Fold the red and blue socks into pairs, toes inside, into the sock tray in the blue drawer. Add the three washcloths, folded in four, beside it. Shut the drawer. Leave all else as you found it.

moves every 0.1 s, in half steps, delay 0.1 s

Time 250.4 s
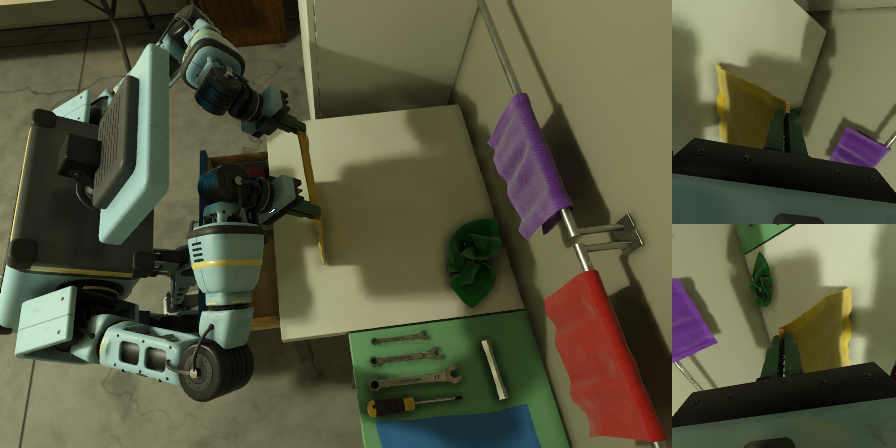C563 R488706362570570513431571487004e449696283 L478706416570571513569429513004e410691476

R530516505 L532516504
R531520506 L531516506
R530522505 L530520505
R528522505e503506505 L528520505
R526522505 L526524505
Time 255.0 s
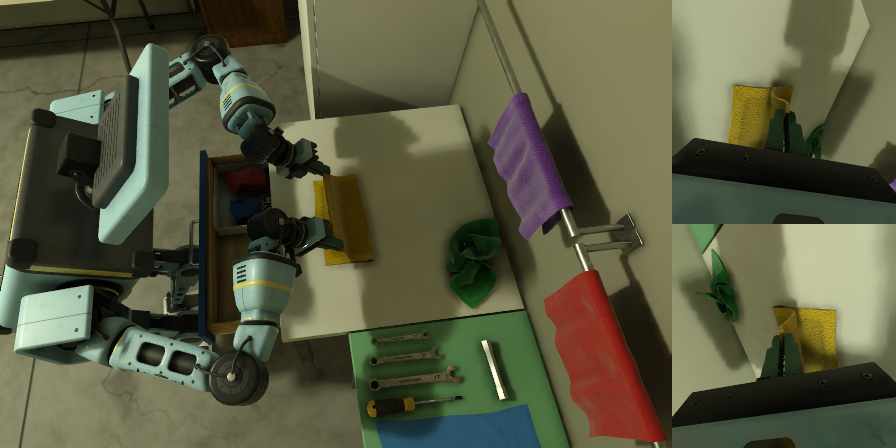C563 R499754365570571512430571487004e453721282 L490754419570571511570429512004e415715480

R486522497 L486520497
R486520497 L486520497
R488520498 L488520498
R488520498e500502500 L488520498
R488520498 L488520498e500504500
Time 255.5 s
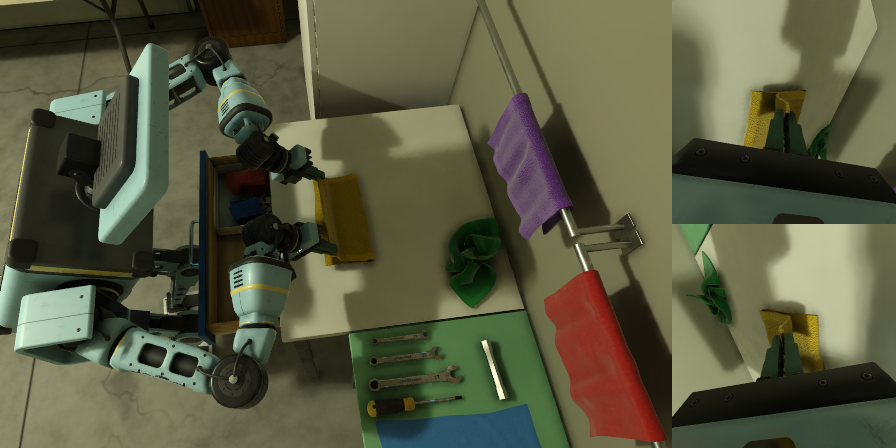C563 R496759364570571512430571487004e453724281 L487759418570571512570429512004e415718481

R488518498 L490520498
R490518498 L492516499
R492520499 L492518499
R494516499 L494514499
R496510499 L496510499
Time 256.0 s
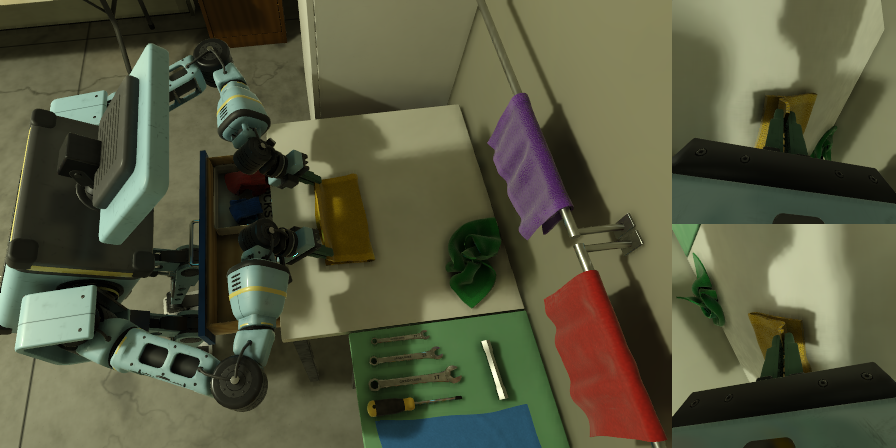C563 R493765364569571512430570487004e453726280 L484765418570571512570429512004e415720482

L498506500
hold
hold
hold
R500504500 L500504500
R500506500500500500512 L500506500500500500512
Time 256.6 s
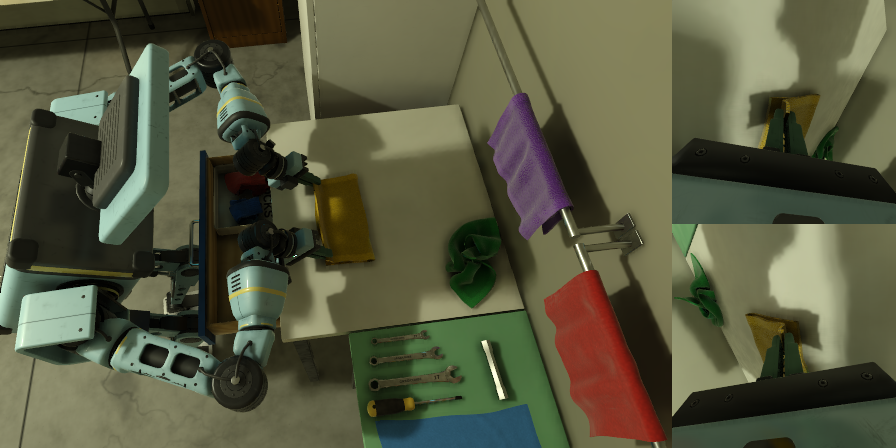C563 R493766364570571512430571487004e453727280 L484766418570571512570429512004e415721482

R502504500 L502504500
R502500500 L502498500
R502496500 L502496500
R502494500 L502494500
hold
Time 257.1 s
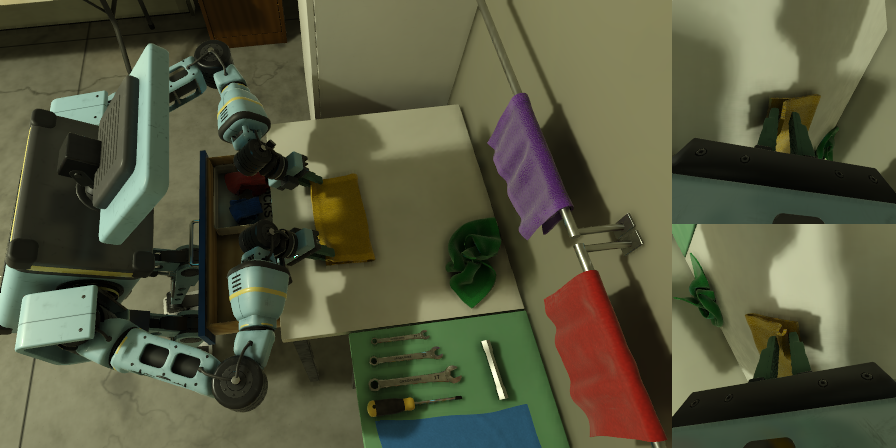C563 R493766364570571512430571487016e453727280 L484766418570571512570429512016e415722482

hold
R494498499 L494498499
R486494497 L486494497
R480490496 L480490496
R478486496 L478486496
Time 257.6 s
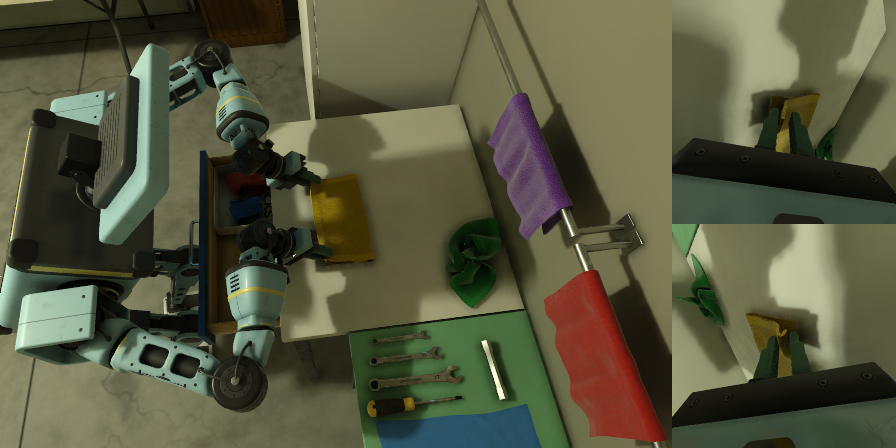C563 R492765364569571512430570487016e453727280 L482765417570571511570429512016e414721482

R476480496 L476480496
R474472495 L474474495
R474466495 L474466497
R478464496 L478464498e493472505
R486476497 L486476497e495478503
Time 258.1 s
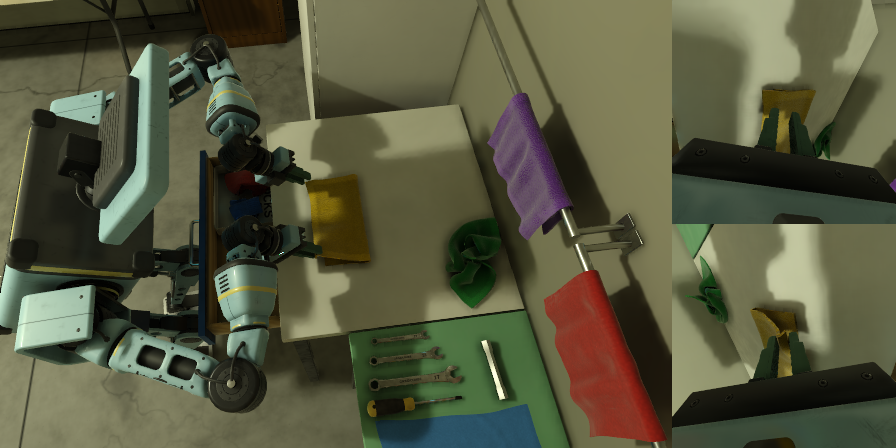C563 R485758362570571512430571487016e453724279 L476758416570571511570429512016e413718483

Le500492498
hold
hold
hold
hold
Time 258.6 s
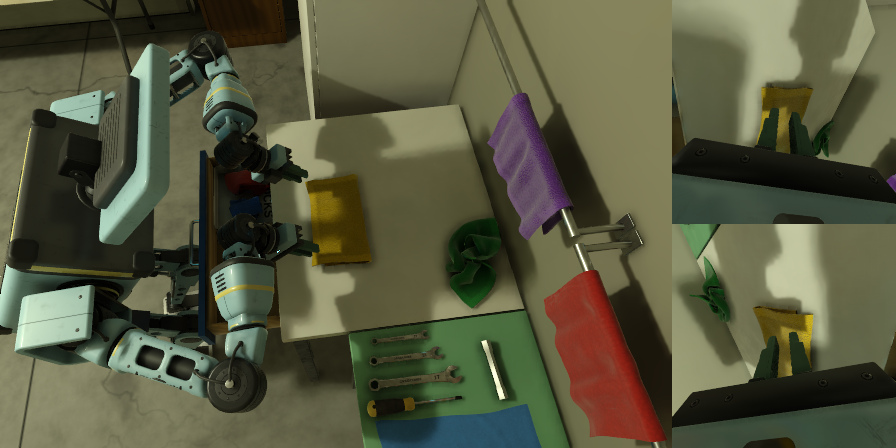C563 R484756362569571512430571487016e453722279 L475756416570571512570429512016e413715483

R502500488 L504498499497494504534
R504498476500500498500 L509494498497488508500
R507494465503500494500 L513490494496482509500
R506492456501500494500e482494456 L516490491494476511500
R507492452501500494500e477492447 L516490491492474513500
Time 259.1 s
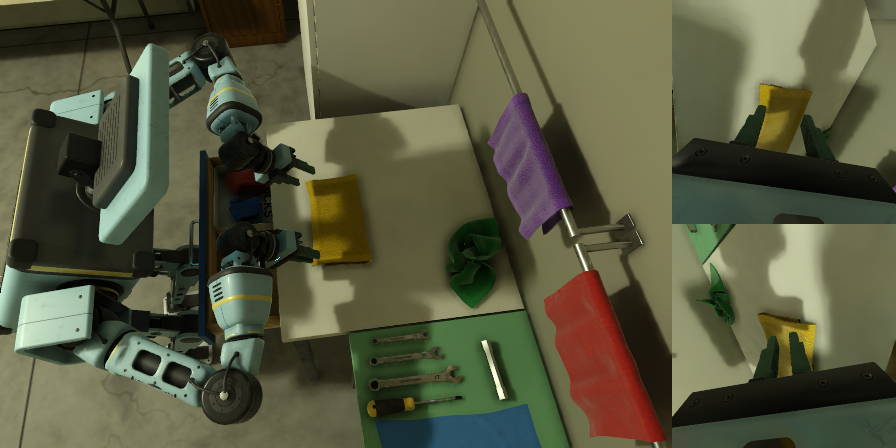C563 R485755357571569513432572488016e451723274 L477754415564575516572434521050e415714480

R509490451501500494500 L516490491492474513500
R509490453501500492500 L516492491494472513500
R507492452501500492500 L516494489493472515500
R506492454501500494500 L516494489493474515500
R506490454501500494500 L516494489494474513500
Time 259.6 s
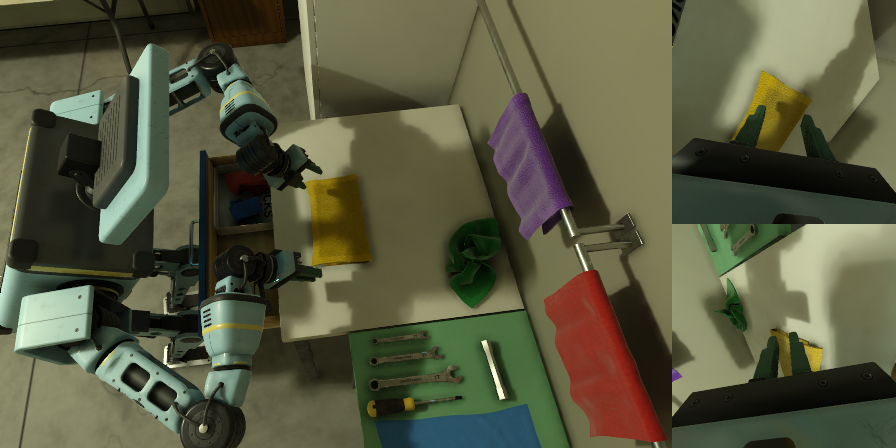C563 R487753344575564513437577488016e444722261 L481752413548584525572446544050e422713470

R506490454501500494500 L516496489492474513500
R504490454501500492500 L514498488492472513500
R504490454501500492500 L514500488494472513500e515492460
R506492454501500494514 L515500486494474513536e513486460
R506490456501500494500 L515498484492474511500e511484461
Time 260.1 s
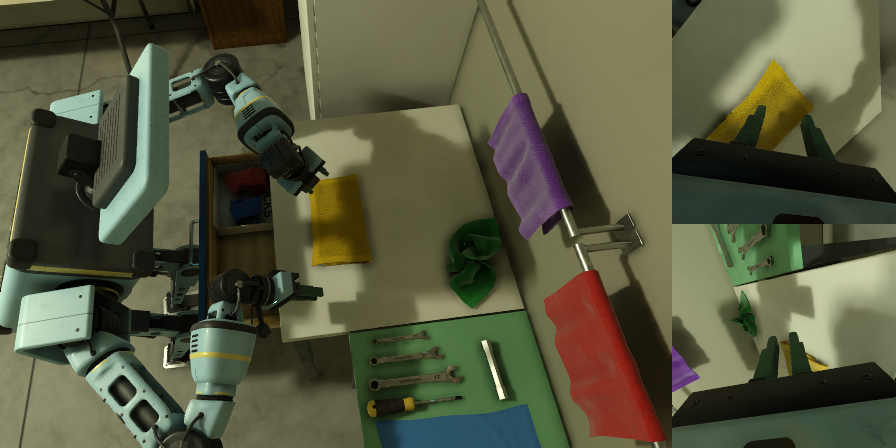C563 R488750331579559514442581489016e435723249 L485751409531591529564458565052e427712459

R504490456501500494500 L515502486490474508500e510490465
R504488456501500494500 L517500485489472506500e505484470
R504490458501500494500 L515504484487472504500e507490471
R504490458501500494500 L515504482487472504500
R504490458501500494500 L517504483487472504500
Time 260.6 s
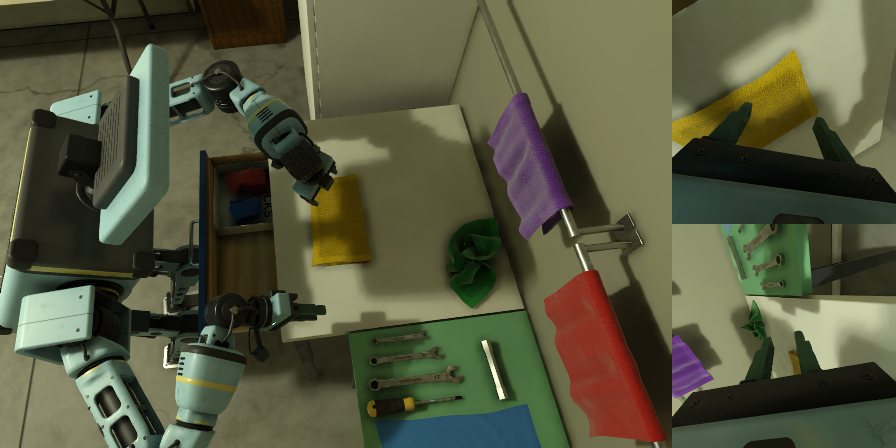C563 R489747320582555515446584490030e424723239 L489752405517595525547470583086e429708450

R504490458501500494500 L515506482487472504500
R502488458501500494500 L515508482487474502500
R502488458501500494500 L515508482487474502500
R502488458501500494500 L516508481487472504500
R502488458501500494500 L516510481487472504500
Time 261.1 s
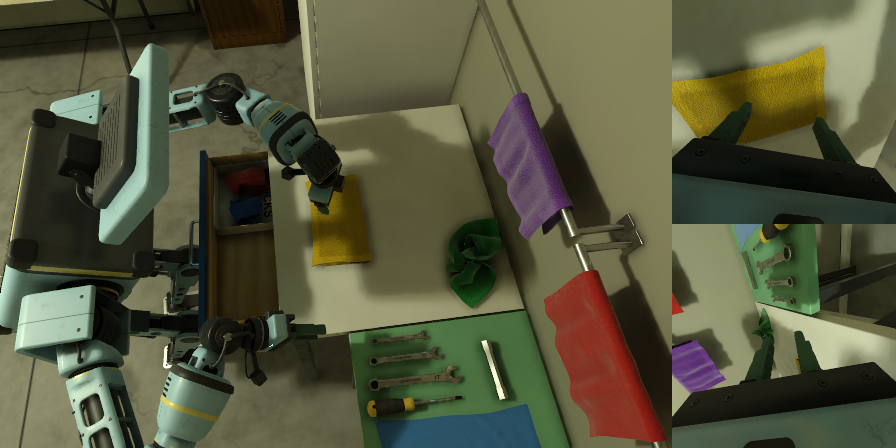C563 R490744308585550515451587491030e412724231 L493753400509598517525482595086e432711443

R501488460501500494500 L516512481487472504500
R501488462501500494500 L517510483487472502500
R499488461501500494500 L516512481487472502500
R499488459501500494500 L516514479487474504500
R501488462501500494500 L516514481489474504500
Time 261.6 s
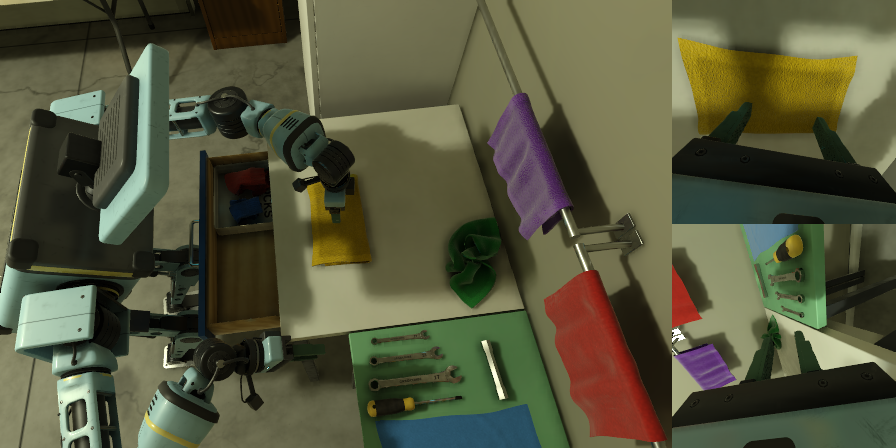C563 R490741297588545516456589492030e400724226 L498757395502600506499494600086e433714435

R501490472 L513510484491478502500
R500494480500500498500 L508508489494486501500
R500496490 L505504495496492499500
hold
R500500500 L500500500500500500500
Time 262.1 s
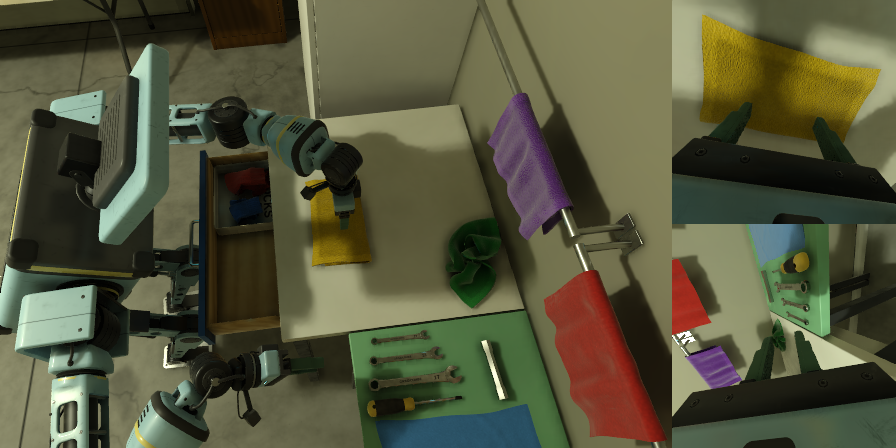C563 R490739292589543516458590492030e392724224 L500759392500600500485500599086e433716429

hold
L500502500
L500506500
L500514500
L500522500
L498528500
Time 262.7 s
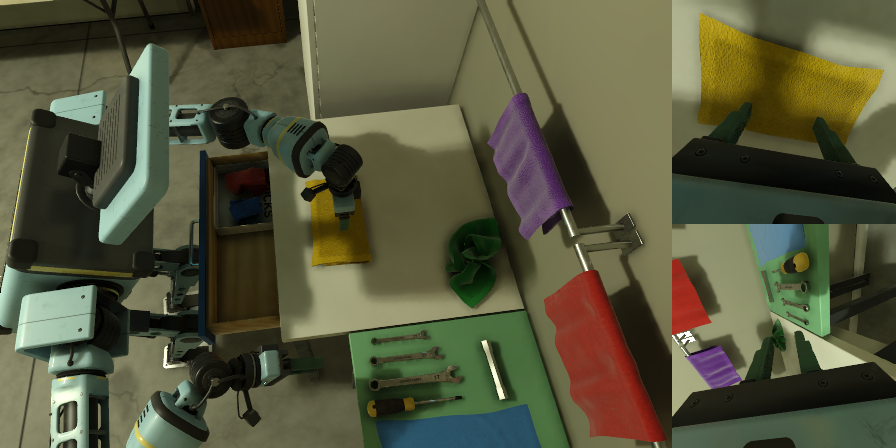C563 R490739291589543516458590492030e392724224 L500761392500600500485500599086e433717429

L498530500
L498528502
L500522500e499506506
L500516500
hold
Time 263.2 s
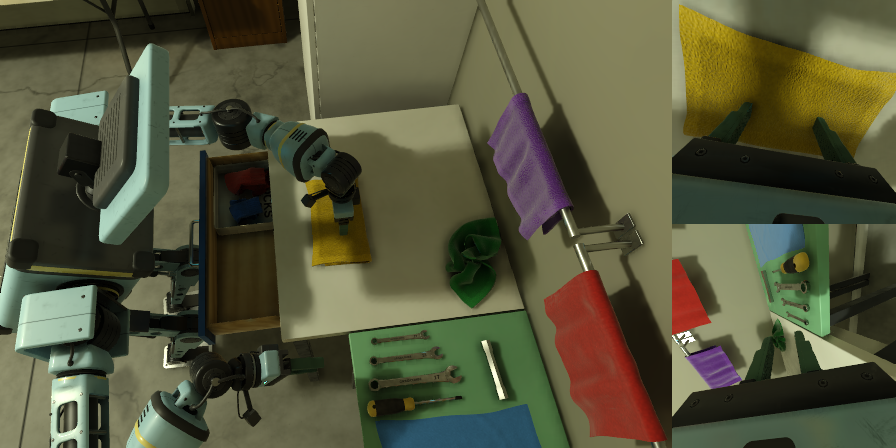C563 R490739291589543516458590492030e392724224 L500768392500600500485500599086e434720431

hold
L500500500
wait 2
L500504500500502500500
L500506500
L500508500
L500508500
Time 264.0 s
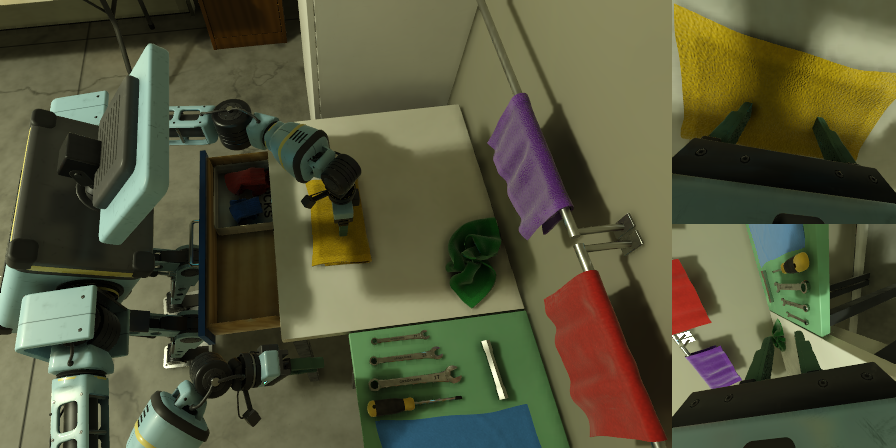C563 R490739291589543516458590492030e392724224 L500769392500600500486500599086e434721431

L500508500
L500508500
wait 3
L500508500500500500492
hold
hold
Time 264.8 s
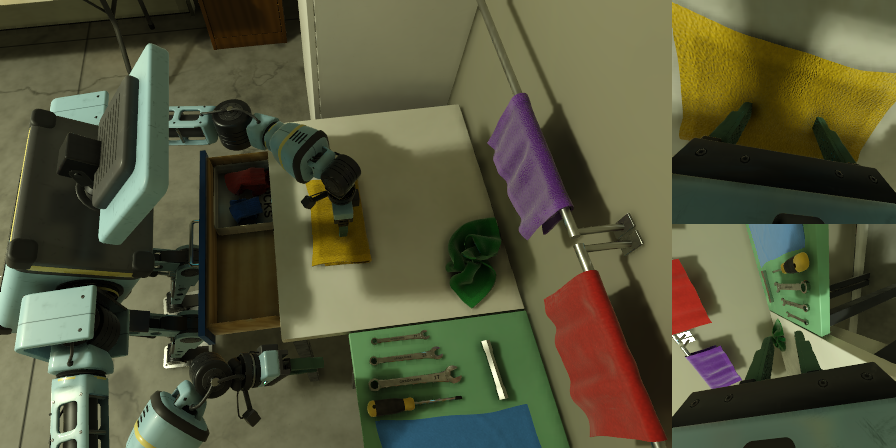C563 R490739291589543516458590492030e392724224 L500770392500600500486500599085e434721431

hold
L500508502502500500495
hold
L500506500500500502494
hold
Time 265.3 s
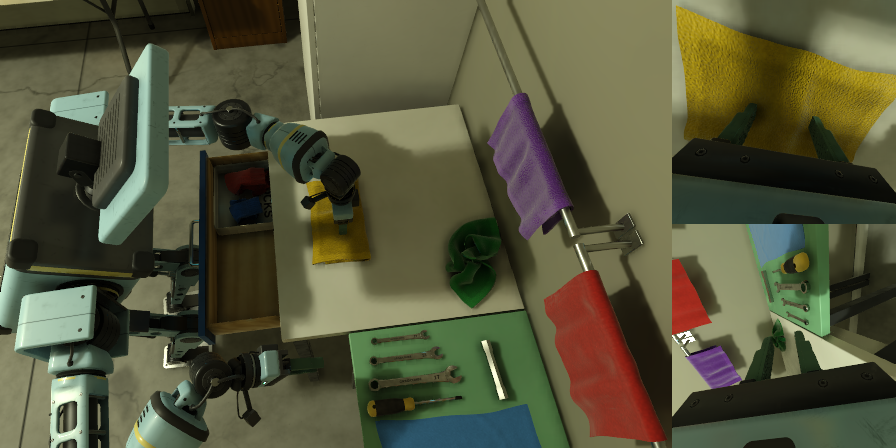C563 R490739291589543516458590492030e392724223 L500770392501600500486500599068e434721432

L500508500500500500494
hold
L500508502502500500494
hold
L500508500500500502494
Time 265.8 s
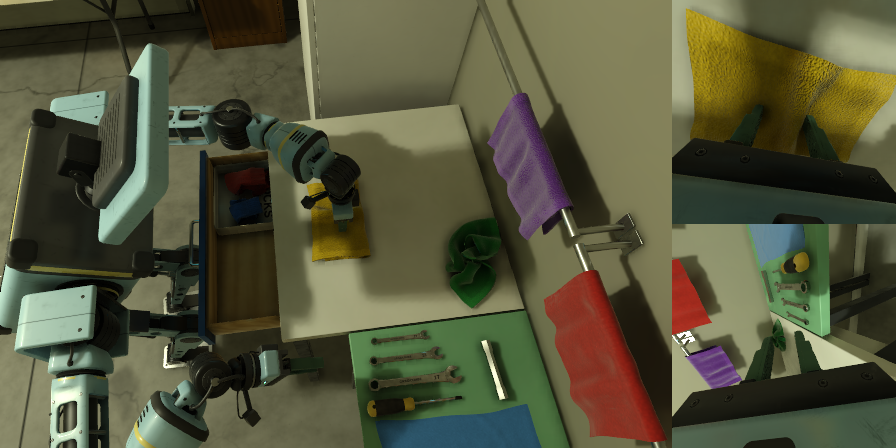C563 R490739291589543516458590492030e392724224 L500770392501600500486500599056e434721432

hold
L500506500500500500494
hold
L500508500500500500493
hold
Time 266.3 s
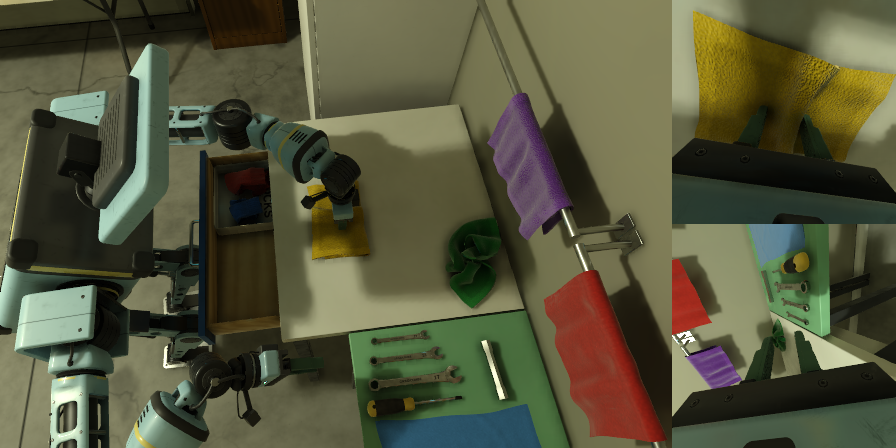C563 R490739291589543516458590492030e392724224 L500770392501600500486500599045e434721432

L500508500500500502495
hold
L500508500502500500493
hold
L498508500500500500494
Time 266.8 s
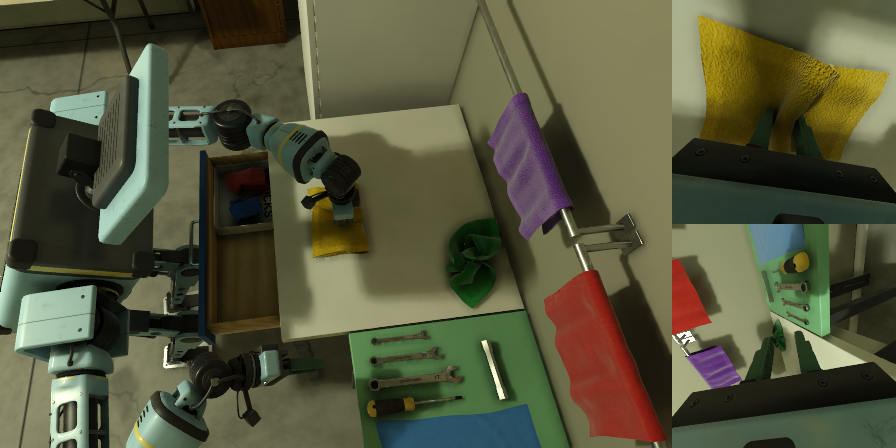C563 R490739291589543516458590492030e392724224 L500770392500600500486500599028e434721431

hold
L500508502500500502493
hold
L500508500500500502493
hold
